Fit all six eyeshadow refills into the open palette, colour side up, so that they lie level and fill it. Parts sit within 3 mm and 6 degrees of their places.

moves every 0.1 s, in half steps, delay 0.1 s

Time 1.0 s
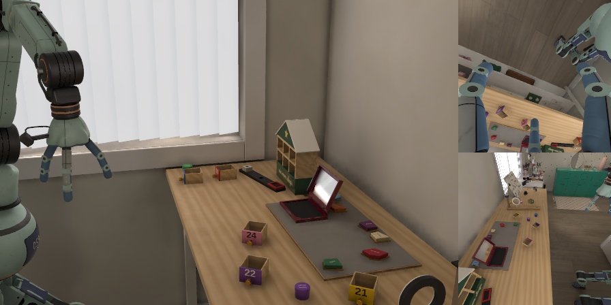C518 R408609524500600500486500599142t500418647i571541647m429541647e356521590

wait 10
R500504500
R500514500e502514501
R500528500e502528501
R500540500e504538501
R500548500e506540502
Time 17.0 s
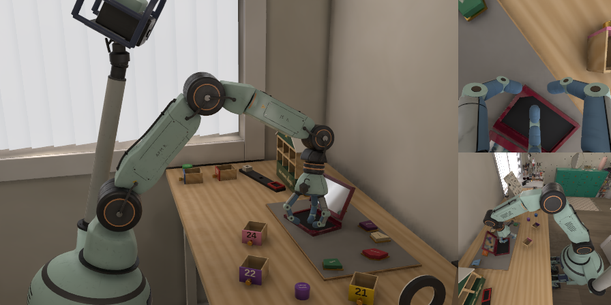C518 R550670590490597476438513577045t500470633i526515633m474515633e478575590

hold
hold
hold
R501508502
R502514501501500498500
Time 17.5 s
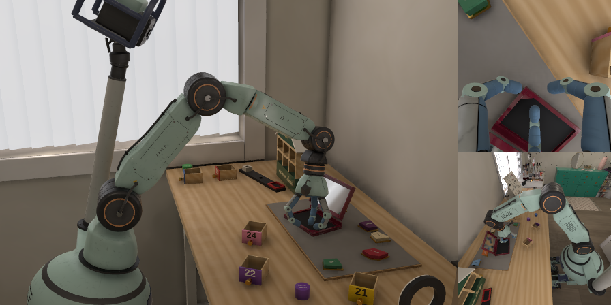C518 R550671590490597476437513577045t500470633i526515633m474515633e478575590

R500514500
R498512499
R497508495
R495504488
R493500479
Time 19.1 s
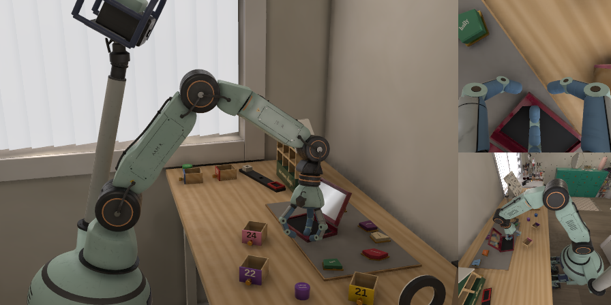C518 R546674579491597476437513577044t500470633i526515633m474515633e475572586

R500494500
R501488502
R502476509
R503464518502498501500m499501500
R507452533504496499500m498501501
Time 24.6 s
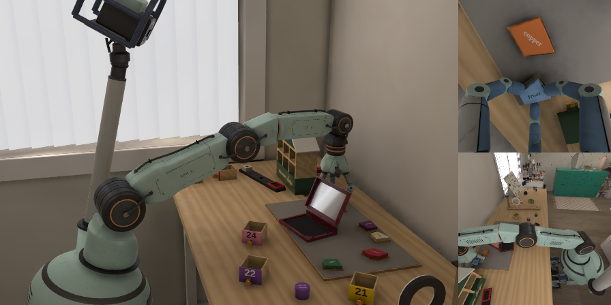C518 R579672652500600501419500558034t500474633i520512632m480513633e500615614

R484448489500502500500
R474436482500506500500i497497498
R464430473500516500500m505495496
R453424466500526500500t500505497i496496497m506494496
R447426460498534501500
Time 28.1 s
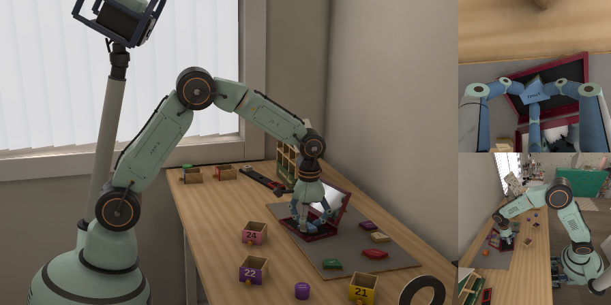C518 R550673595501600502535498594034t500473633i521511632m479512633e473570586

Rt500497500i503502500m497502500
Rt500494500i505503500m495503500
Rt500497500i505503500m495503500
hold
hold
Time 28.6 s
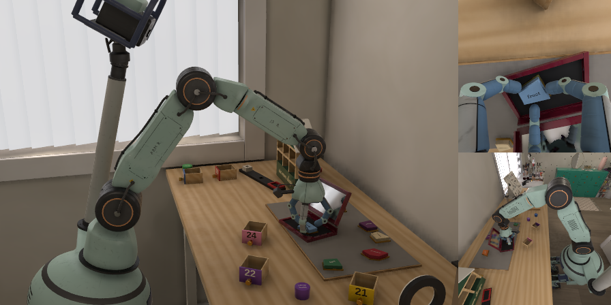C518 R550673595501600502535498594045t500469633i526514632m474515633e473570586

hold
R500496500i500501501
R500494500
R498490501500504494500i500501500
R493488504499508487500t500504500i495498500m506497500
R484490506499516475500t500511500m509495500
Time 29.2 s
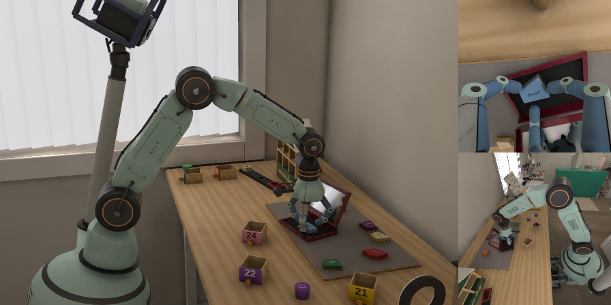C518 R550672596504600501536497593045t500469633i526515633m473515633e469568586

R481496507498524464500t500507500i496497500m505497499
R482502503499528460500t500504500i496497500m505497499
R487508496501526461500t500502500i496497500
R491510493502518469500i496498500
R495510495502512478500t500500499i498499499m502499499
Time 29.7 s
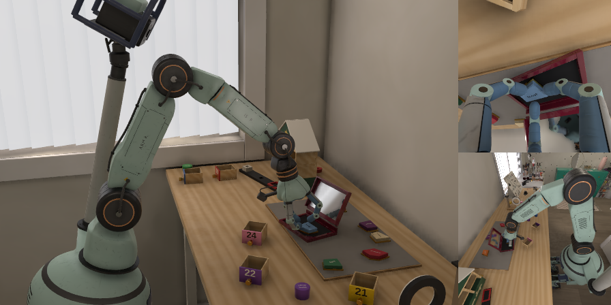C518 R547672596536593496553483583028t500478633i519511633m482511632e455561585

R499508498501508488500t500504497i493496496m507496496
R500508500t500501499i498499499m502499499
R504504499t500504499i494497498m505497498
R509502498t500499502i503502502m497502503
R517500499
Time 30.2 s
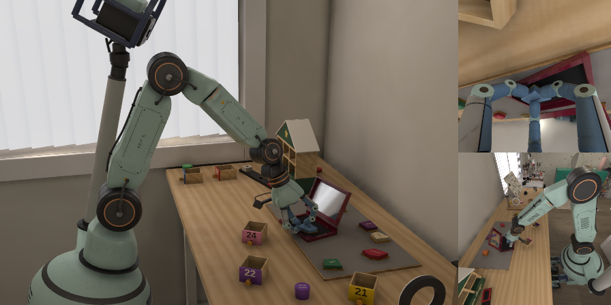C518 R548673595543590495555478580017t500482631i514508631m487508630e455561585

R525500499m496502502
R534500499
R538500498
R534500497
R530500498
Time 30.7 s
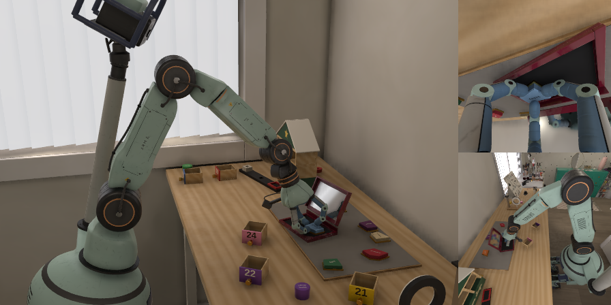C518 R555673595543590495555478581025t500480633i518510632m483510633e462563586

R521500500
R513500499
hold
Ri499499500
hold
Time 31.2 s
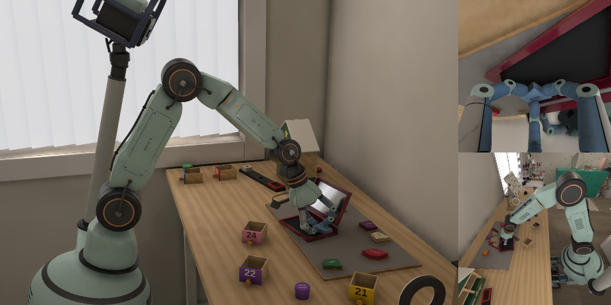C518 R559673595543590495555478580025t500480633i518511633m483510633e464565586

Ri498499500
hold
R502500501500498500500
R504500501
R504500501i498500499
R503500503501498498500
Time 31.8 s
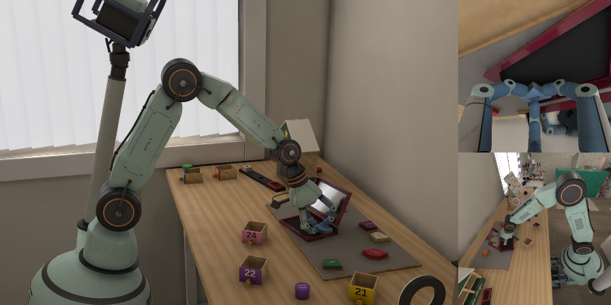C518 R560673595543590496554478581025t500480633i518510633m483510633e464565586

hold
Ri498500499
Rt500501500
hold
R500498500
R498496499
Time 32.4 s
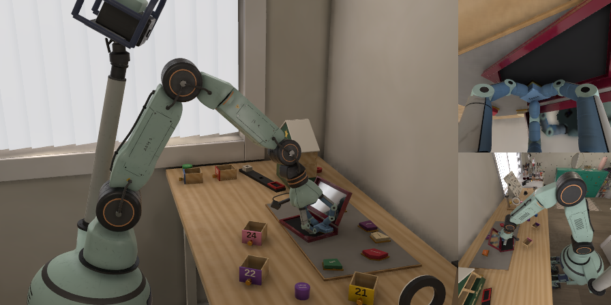C518 R560673595544590496553477581024t500480633i517510633m483510633e464565586

R494490498t500501499
R489478501501502502500
R484464506503506505500t500494500i505503500m495503500
R484452519506514508500t500487500i511506500m490506500
R487442532509520511500
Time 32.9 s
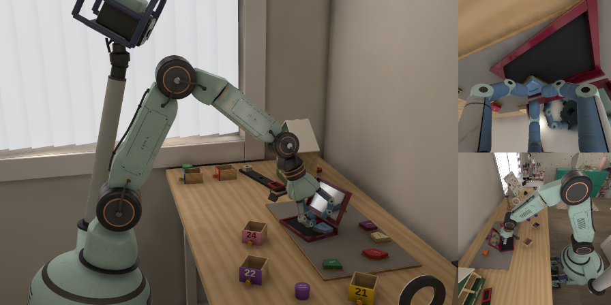C518 R557665597541591496558477578034t500474633i520512632m479512633e459562586

R490434545512526516500
R493428556514530518500t500498500i503501500m497502500
R500430568512532518500
R506436574510532517500
R515448579510530517500
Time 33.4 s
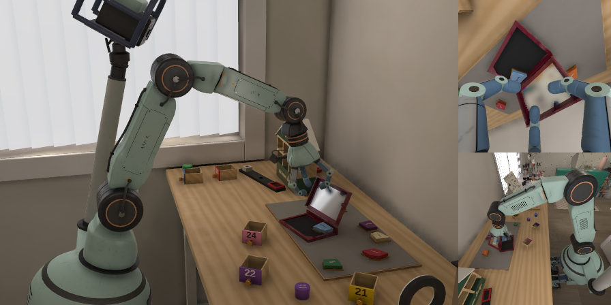C518 R555647613525597497580480556048t500468632i527516632m472516633e459563588

R524460586510532517500
R536482587508532517500
R545504583508532517500
R555530571508532517500
R560552554506530516500
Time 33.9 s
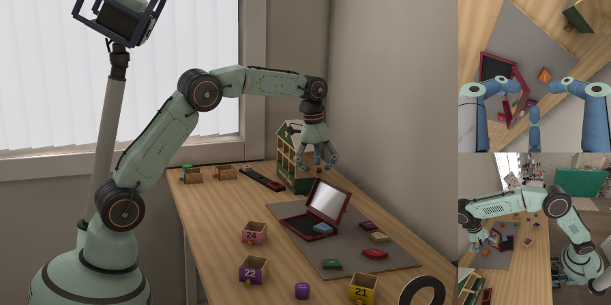C518 R565644636508600499596492527048t500468632i527516632m472516633e480579601

R558572531503524513500
R552584508501520511500
R541582487502512507500
R529572471
R515556469
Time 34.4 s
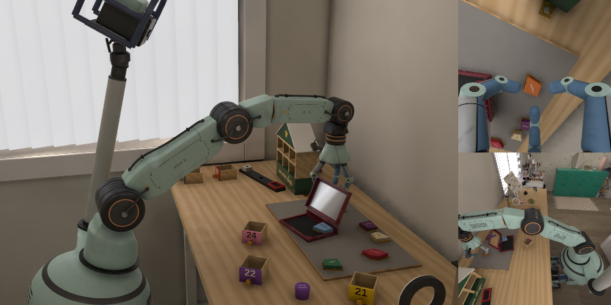C518 R576664637499600500599501513048t500468632i527516632m472516633e496599605

R506542472
R500526484
R498512491
R499504498
hold
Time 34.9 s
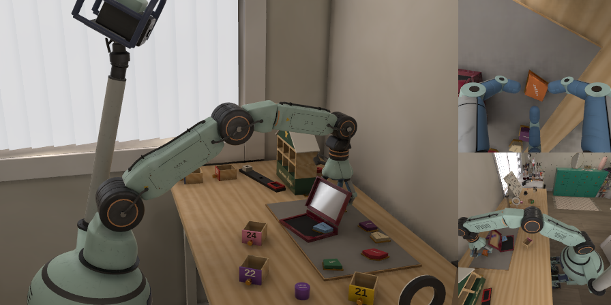C518 R577671633500600501599500513048t500468632i527516632m472516633e496598603

hold
R500506500500502500500
R502512501498504499500
R502516499
R500514500
R500510500
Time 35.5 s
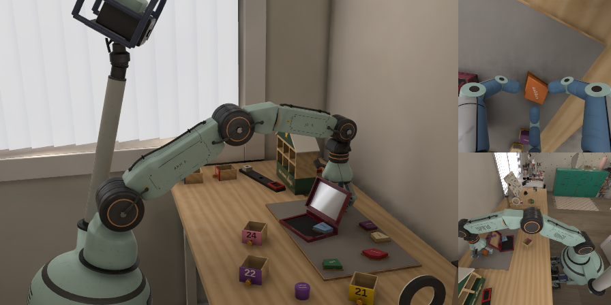C518 R577674632500600500599500511048t500468632i527516632m472516633e496599603

R500506500
R500504500
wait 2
Rt500505500i496498500m504497500
hold
Ri496498500m504497500
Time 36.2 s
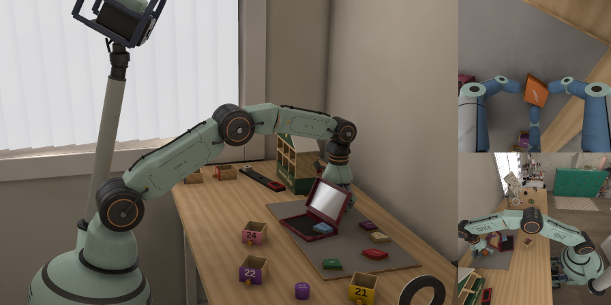C518 R577675633500600500599500511044t500470633i526515632m474515633e496599603

Rt500506500i496498500m505498500
Ri500500501m501500500
Rt500504500
Rt500503500i500500499
Rt500499499i497498498m503498498
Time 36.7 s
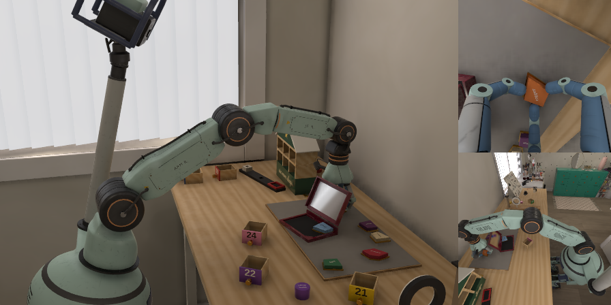C518 R577675633500600500599500511037t500477633i524514633m476514633e496599603

Rt500500498i494497497m506497497
Rt500501498i493497497m507497497
Ri493497497m507497497
hold
hold
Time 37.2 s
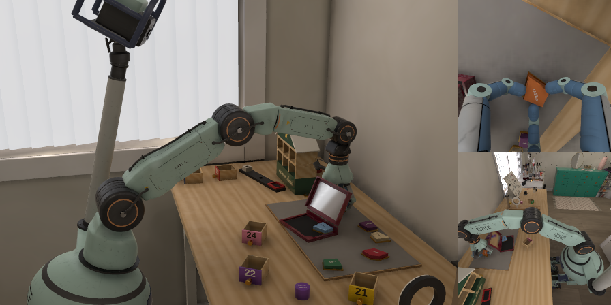C518 R577675633500600500599500511036t500476632i524513633m476512633e496599603

R500494500m508498497
R501488502i492497497
R498478506500496500500
R491470510500486500500t500503499i492496496
R476470518500468500500
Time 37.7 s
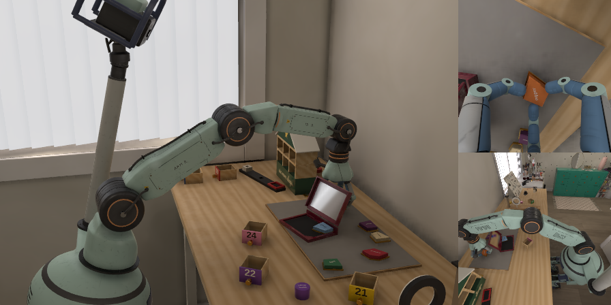C518 R577671633500600500599500514036t500476632i525513633m476511633e495598603

R458474526500452500500i491496495
R436480528500434500500m508498496
R419480521500422500500i490496495m509498496
R412478509500418500500
R411476492501418502500
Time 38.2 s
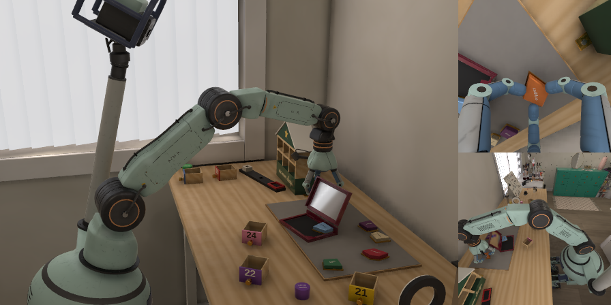C518 R561665639501600500576500565036t500477632i525513633m476511633e482581603

R417478471499418502500
R426478452499418502500i490495495
R439482435499418502500
R457490422499420502500
R478502413499420502500
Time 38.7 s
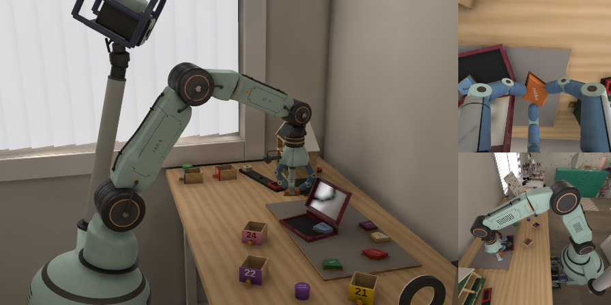C518 R541659627501600500508500600036t500476632i525513633m476511633e465566593

R500514411499426502500m509499496
R519526424498446499500
R528534437498464499500
R529532456498482499500
R524526473
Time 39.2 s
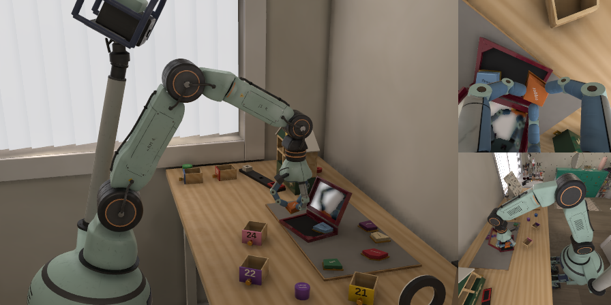C518 R544665607501600500457500590036t500476632i525513633m477512633e467567588

R513516489
R505510495500500500500
hold
hold
hold
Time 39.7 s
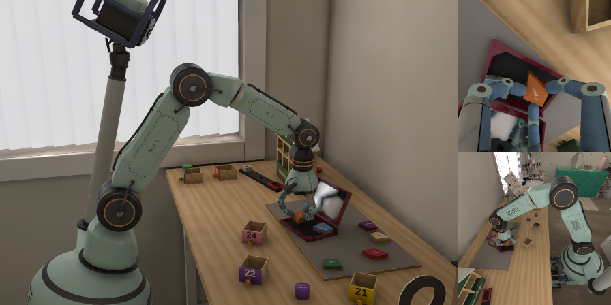C518 R547669604501600500457500590036t500476632i525513633m477512633e469568588

R499508502498498501500
R499516502495496503500
R499518502
R500516500
R501512498i490495494
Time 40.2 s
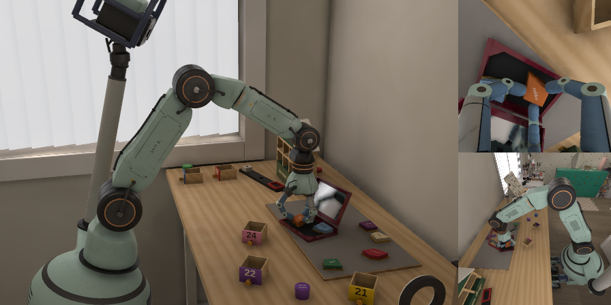C518 R546672605500600498455502589036t500476632i525513633m477512633e471569589

R501508498t500502499i492496496m507499497
R500504500t500501500i497499499m502500499
Rt500499500i501501500m499501500
Rt500497500i503502500m497502500
Rt500495500i504502500m496502500
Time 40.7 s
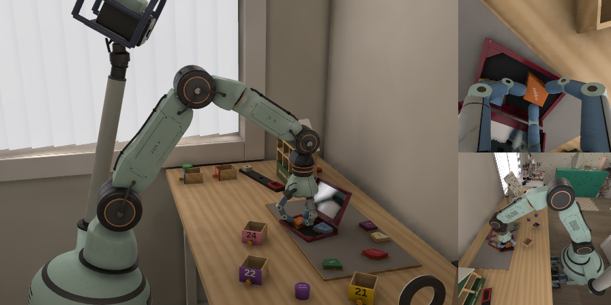C518 R547673605500600498455502589038t500475632i525513633m476512633e472570589

Rt500495500i502502500m497502500
Rt500496501m499502500
hold
hold
Rt500499500m500501500
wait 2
R500498500
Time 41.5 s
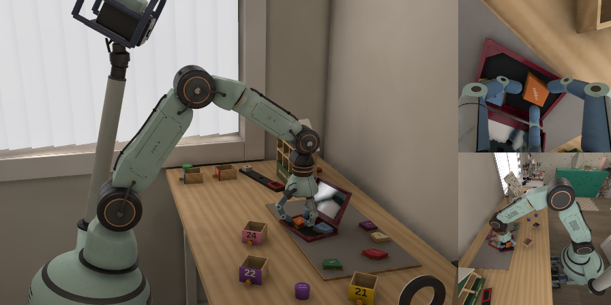C518 R547673605500600498455502589046t500469633i527515633m473515633e472570589

R500494500500498500500
R500488500499490496500
R500486500498480491500
R498486501498464485500
R496488501496448478500t500503500i495498500m505497500
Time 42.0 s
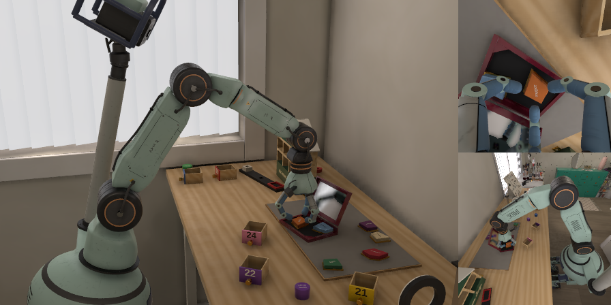C518 R547671605507600498441506581046t500469633i527515633m473515633e467567589

R489490501489438472500
R485492500486432469500i495497500
R485498500481432470500t500502499i498499499m501499499
R485506500478436473500t500506498i494496497m506497497
R487510501479448478500t500505500i498499500m502499500
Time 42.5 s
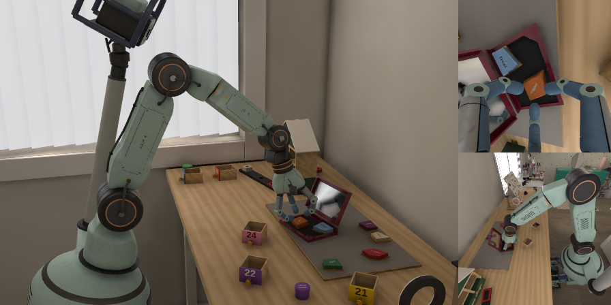C518 R544669605535594496411535530034t500474632i521512632m479512632e454560586

R491510502484464483500t500504498i494497497m506497497
R494512500492480492500t500501501i500501501m499500501
R498514499497492497500t500502499i495497498m505497498
R498512499t500499501i502501502m498501502
R500508500
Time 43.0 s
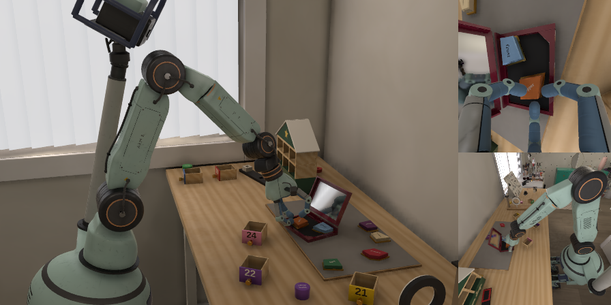C518 R543673605544590496411544510025t500478631i517510631m483510631e453560586

R504504499t500499501
R509502498
R517500499
R525500499
R532500498
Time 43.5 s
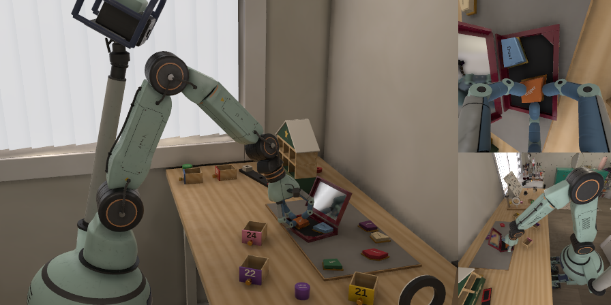C518 R547673604543590496411544510030t500477632i520511633m480511632e456561587

R534500499
R531500500
R527500499
R519500497
R513500499
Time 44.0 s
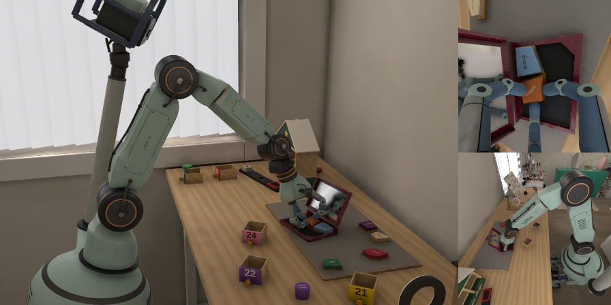C518 R554673604543590496411543511030t500477632i520511633m480511632e461563588

hold
hold
hold
R498496499
R494490500500502500500i500499499
R488484499504508501500
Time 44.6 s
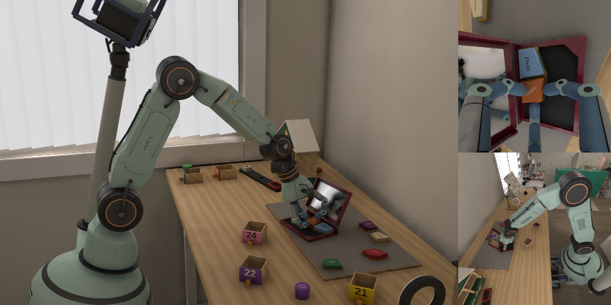C518 R554672604543590495411544511030t500477632i520512633m480511633e460563588

R487480496510518501500t500495500i505503500m495503500
R491484487518536503500t500493500i506504500m493504500
R497490482526556505500
R504496476529570506500i503502500
R506498471531576507500
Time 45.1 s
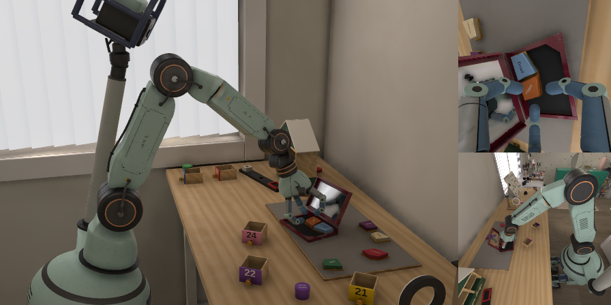C518 R552669601540592496420537547043t500471632i525515632m474515633e458562586

R508500465532578505500
R510500457532582505500
R511500453529582506500
R510500449527580507500
R511498447527582507500
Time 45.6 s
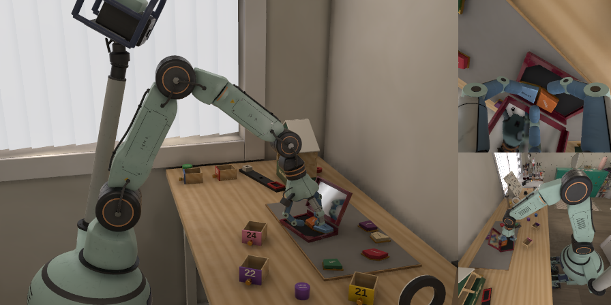C518 R554669590531595497476511597045t500470632i526515633m473515633e461563584

R510498449525582507500
R510500449523584506500
R512500449521582506500
R512500449521584508500
R510500449519586507500
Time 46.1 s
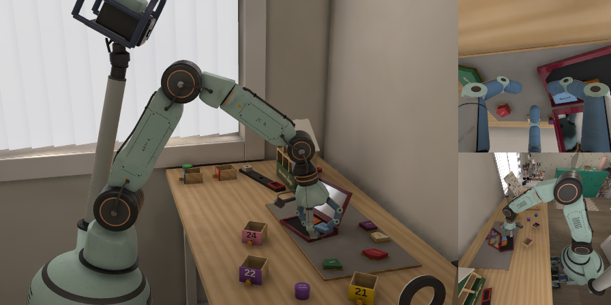C518 R557668576523597498552489585045t500470632i526515633m473515633e467566581

R510500449517584507500
R511500447516586509500
R513500447514586508500
R512500449512586508500
R510498451510584507500
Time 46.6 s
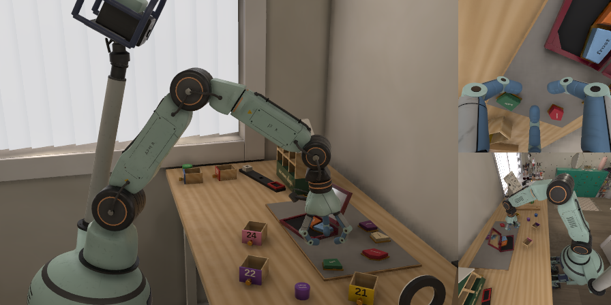C518 R560668561514599499598487517045t500470632i526515633m473515633e474570576

R509498453508584508500
R509500459508586508500
R508500463506586508500
R506500471504584507500
R504502476504580507500
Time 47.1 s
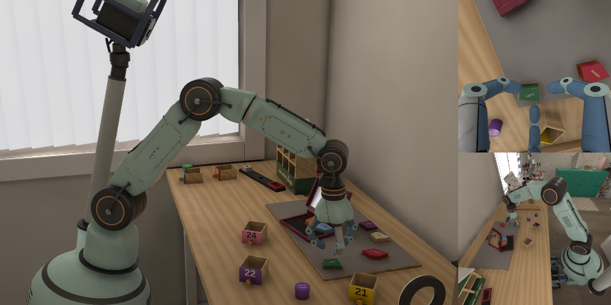C518 R562668550505600499580496440045t500470632i526515633m473515633e480576571

R504506485502562507500
R503510488501542504500
R502510494499524502500
R499508498
R500504500
